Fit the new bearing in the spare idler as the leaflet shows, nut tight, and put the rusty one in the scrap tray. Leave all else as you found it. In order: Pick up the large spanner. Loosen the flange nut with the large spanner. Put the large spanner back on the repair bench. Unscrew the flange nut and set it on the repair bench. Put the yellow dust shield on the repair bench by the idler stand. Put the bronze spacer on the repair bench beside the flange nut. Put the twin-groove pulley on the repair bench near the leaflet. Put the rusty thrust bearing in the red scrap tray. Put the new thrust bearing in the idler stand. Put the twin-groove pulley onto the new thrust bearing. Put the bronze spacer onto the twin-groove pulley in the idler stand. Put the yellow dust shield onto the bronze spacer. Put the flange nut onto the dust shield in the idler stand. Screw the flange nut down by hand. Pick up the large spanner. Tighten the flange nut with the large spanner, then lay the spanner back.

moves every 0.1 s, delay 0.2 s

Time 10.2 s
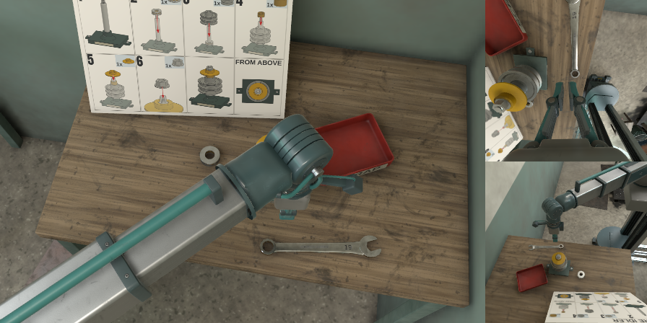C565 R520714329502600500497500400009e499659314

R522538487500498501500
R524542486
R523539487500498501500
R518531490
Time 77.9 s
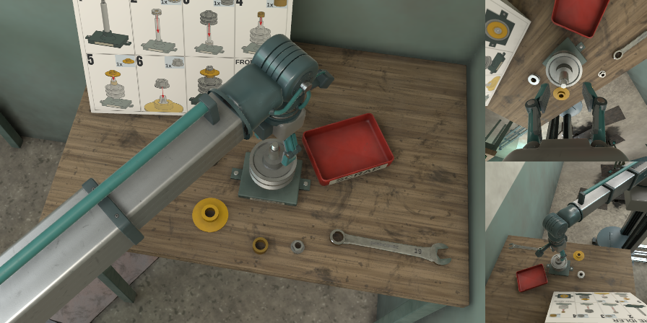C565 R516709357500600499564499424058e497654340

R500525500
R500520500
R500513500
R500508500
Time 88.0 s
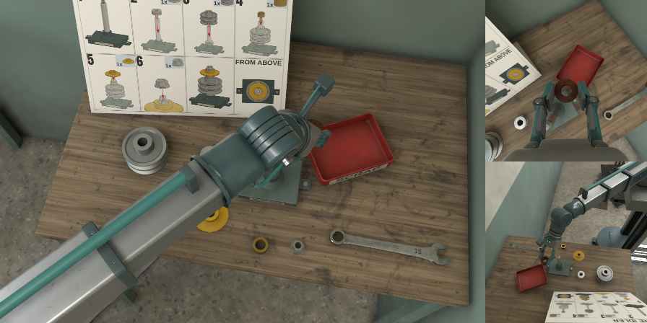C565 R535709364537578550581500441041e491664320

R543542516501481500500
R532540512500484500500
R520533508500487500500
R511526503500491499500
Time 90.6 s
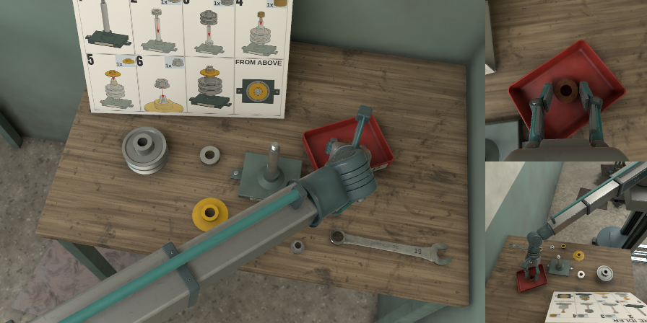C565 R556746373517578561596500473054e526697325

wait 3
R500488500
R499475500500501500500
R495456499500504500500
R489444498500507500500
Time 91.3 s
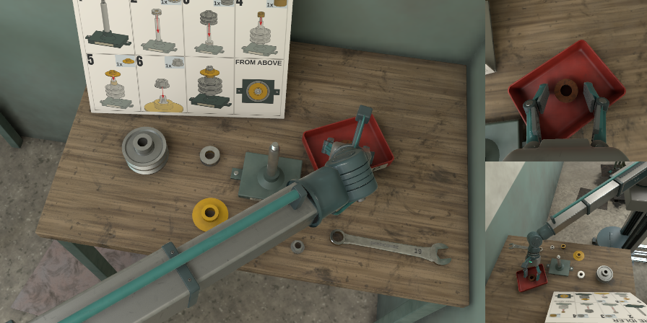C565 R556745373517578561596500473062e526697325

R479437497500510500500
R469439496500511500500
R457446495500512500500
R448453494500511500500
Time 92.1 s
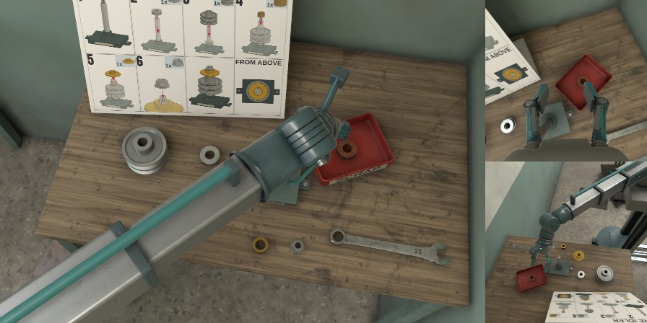C565 R537712370528578556589500455062e501667323

R429494494500511500500
R430502494500511500500
R431514495500511500500
R434524496500511500500
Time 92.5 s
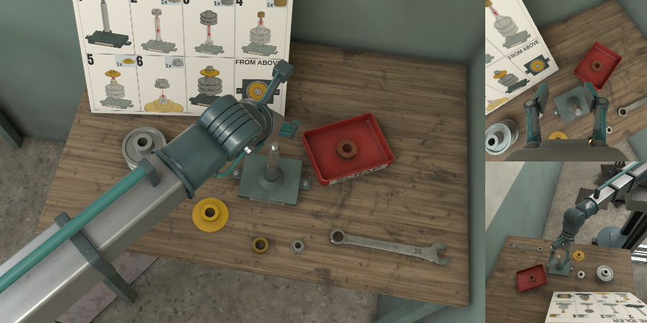C565 R514706368536578551582500443062e475662322

R442536499501511500500
R453545501500511500500
R468550504500510501500
R482547505500509501500
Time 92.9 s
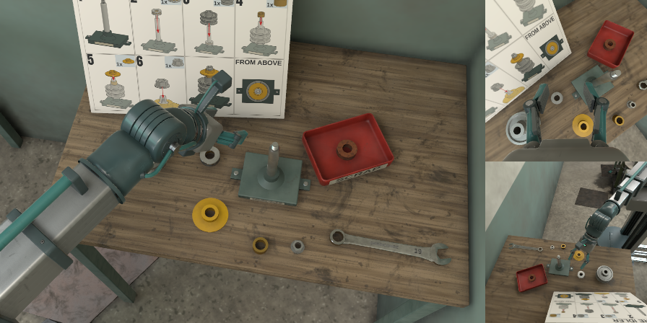C565 R491712367542578546574500433062e451668321

R493538505500506501500
R499527504500504500500
R501517503500502500500
R501511502500502500500
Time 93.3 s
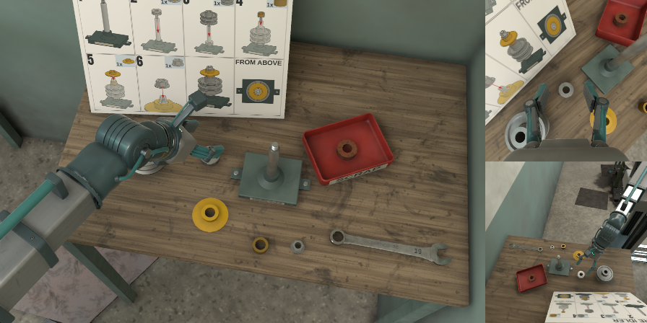C565 R483728369547578542566500425062e442681325

R501506501
hold
hold
hold
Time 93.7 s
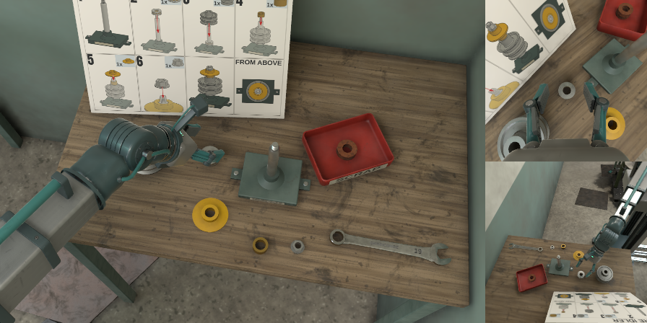C565 R483733369548578541564500423062e442685326

R501506500
R501513501
R502522502
R502528502
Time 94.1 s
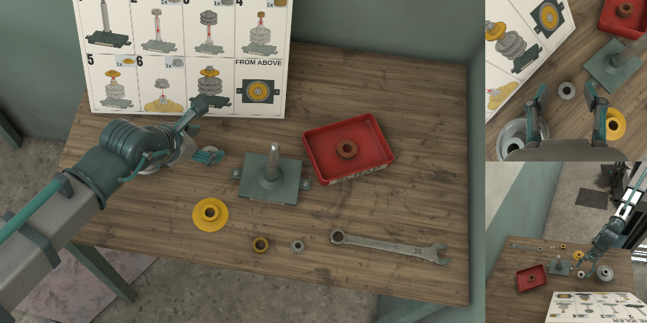C565 R483734369548578541564500423062e442685326

R502528501
R501525500
R500518500
R500512500
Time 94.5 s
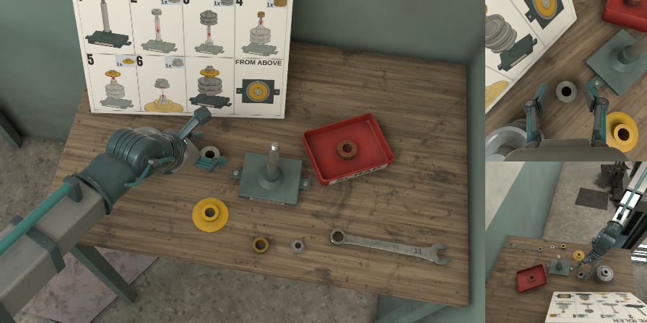C565 R484743370548578541564500423062e443692327

hold
R500503500
hold
R500500500500500500472
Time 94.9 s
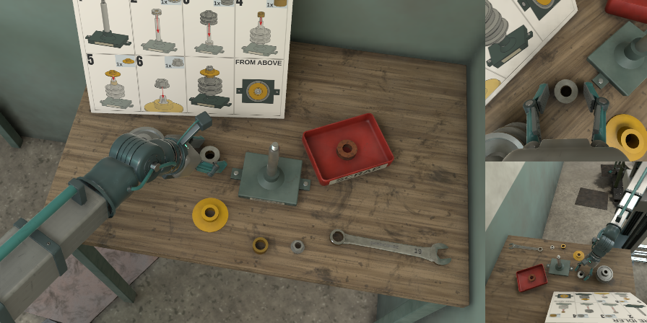C565 R484747370548578541564500423062e443697327

hold
hold
hold
hold
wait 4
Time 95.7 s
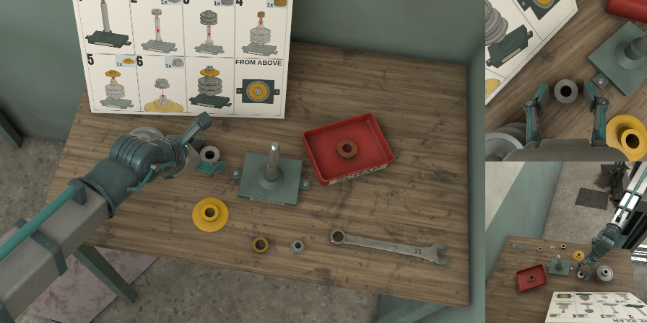C565 R484747370548578541564500423060e443697327

hold
hold
R500500500500500500492
hold
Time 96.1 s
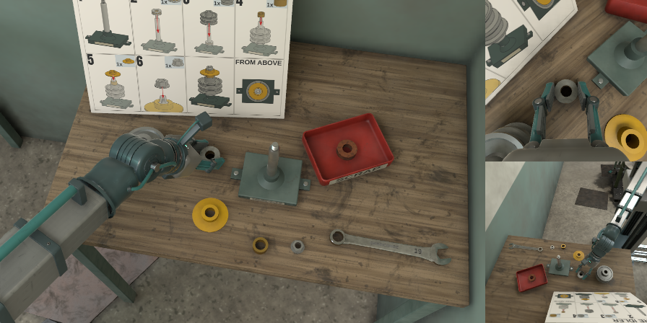C565 R484747370548578541564500423041e443697327

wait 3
R500495500
R500487500
R503471499
R508458497
R515448493
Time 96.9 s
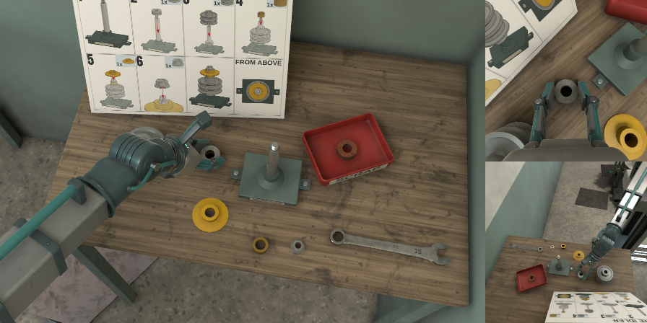C565 R484745370548578540564500423041e443695327

R522444491
R528443489
R532445488
R535447487
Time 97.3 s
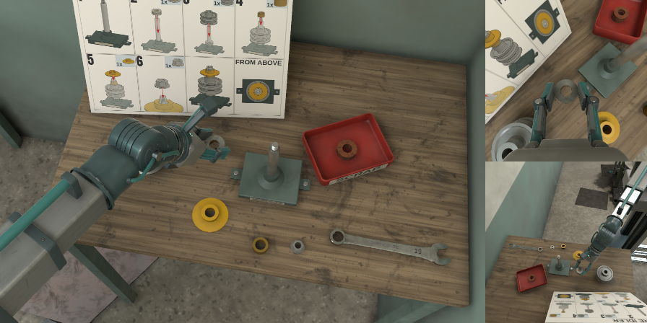C565 R488730368548578540564500423041e446682325

R537450485
R540454484
R540460484
R538473485
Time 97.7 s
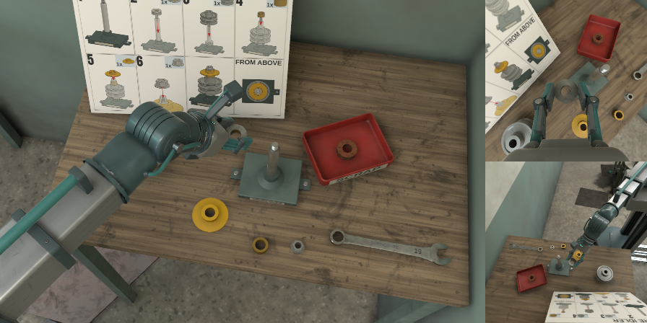C565 R500712364548578540564500423041e456667322

R532487487
R522500492
R513508495
R505509498
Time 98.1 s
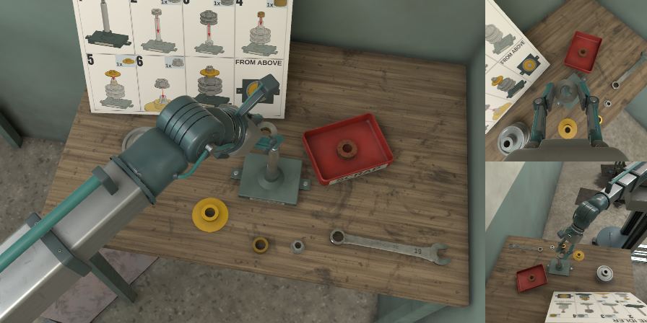C565 R512701358548578541564500424041e467658318

R502507499
hold
R500502500
hold
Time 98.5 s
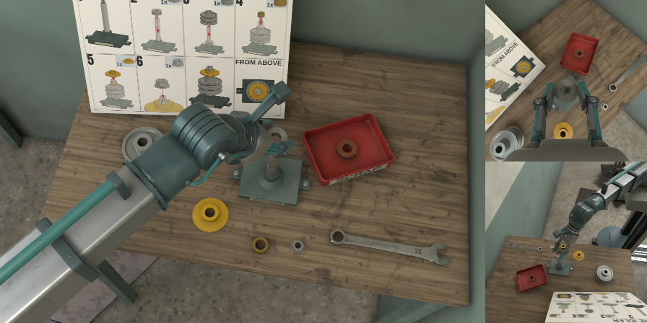C565 R515704357548578541564500423041e470660317

hold
R500500500
hold
R500504500
R500510500
R500515500
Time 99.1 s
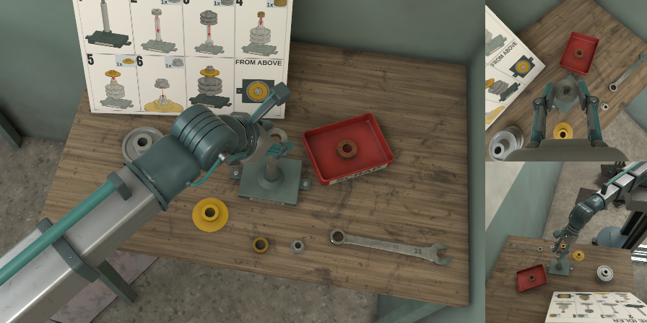C565 R515704357548578541564500423041e470661317

R500517500
R500517500
R500517500
R500522500
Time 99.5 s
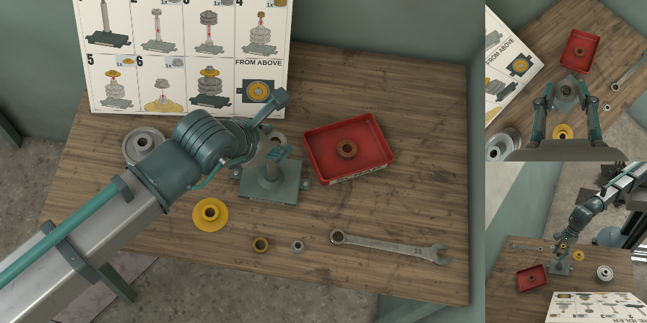C565 R516708357548578541564500423041e470664317

R500532500
R500541500
R500549499
R500547499
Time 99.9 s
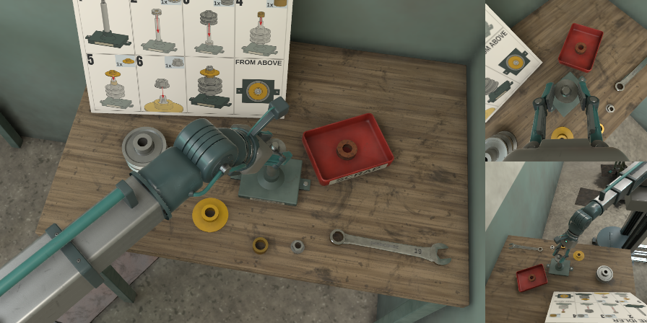C565 R516716357548578541564500423041e470671317

R500541499
R499530500
R499521500
R500512500
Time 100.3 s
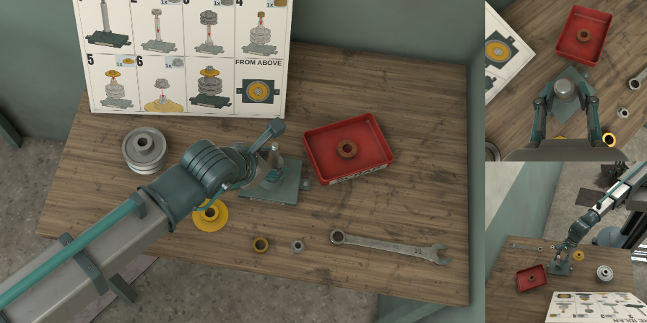C565 R516731357548578541564500423041e470684317

hold
hold
hold
R500501500500500500521
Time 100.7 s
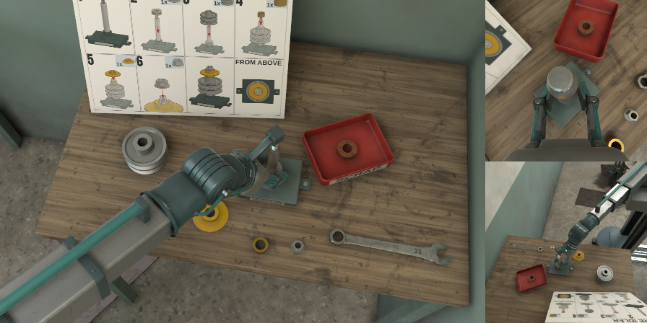C565 R516737357548578541564500423041e470689317

hold
hold
hold
hold
hold
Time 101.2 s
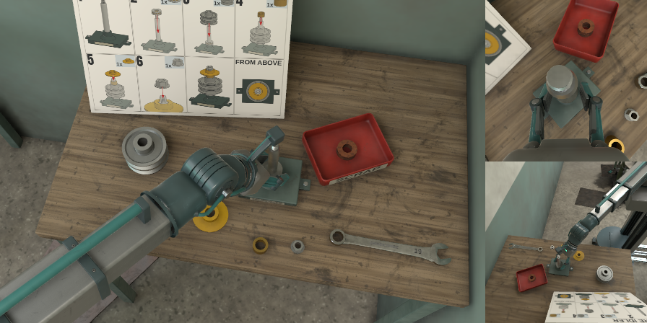C565 R516737357548578541564500423054e470689317

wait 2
R496494497
R490488494499500501500
R478482495497500504500
R465480499493500508500
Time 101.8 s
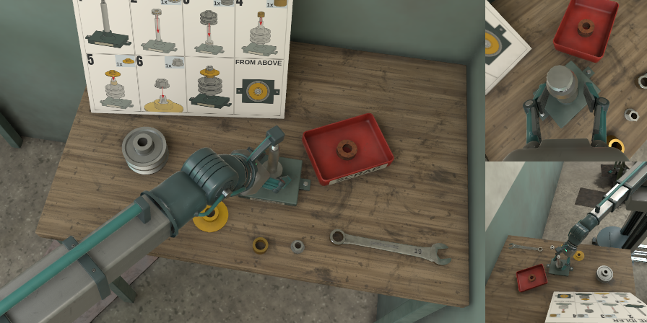C565 R515737357548578541564500423062e470689317

R452480506490500511500
R442483511488500514500
R437485514487500515500
R434488516487500516496
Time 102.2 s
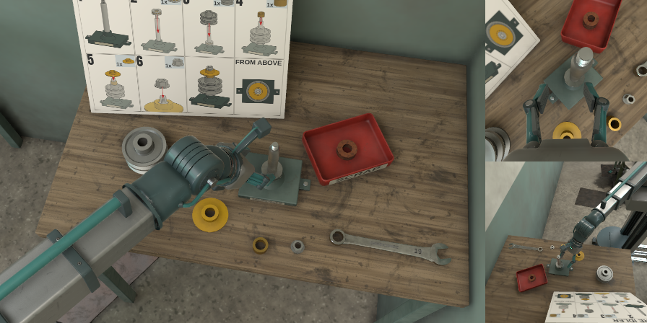C565 R505731357542583536564500423062e464680319

R434489518487500516500
R434491519487500516500
R434493519486500516500
R436496519487500515500
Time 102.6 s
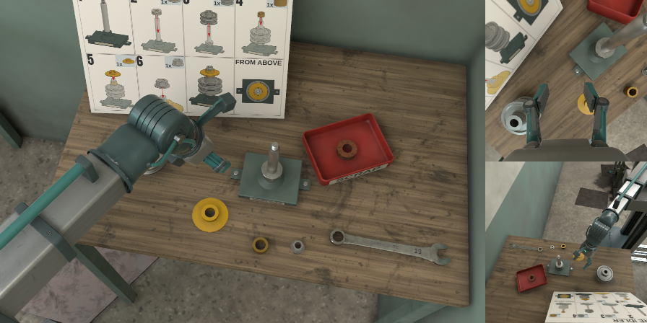C565 R484726362527594523564500423061e453672329

R442499518488500514500
R451501515490500512500
R464504511492500509500
R475506508495500507500
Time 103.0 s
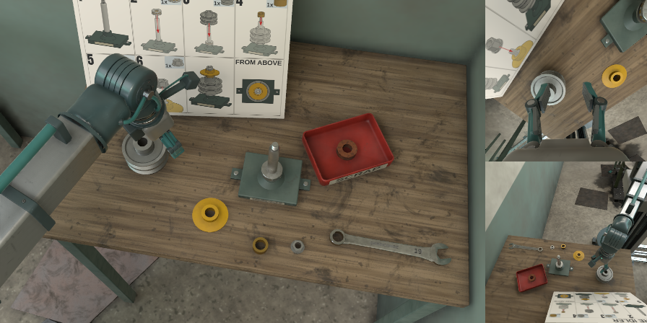C565 R462724368510599508564500423058e443667342

R485507505497499505500
R492506503498500503500
R496504501499500502500
hold
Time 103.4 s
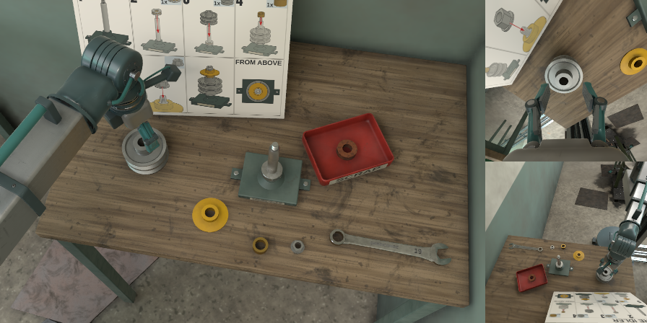C565 R452726372502600501564500423058e439668349

hold
hold
R501509500
R501517501
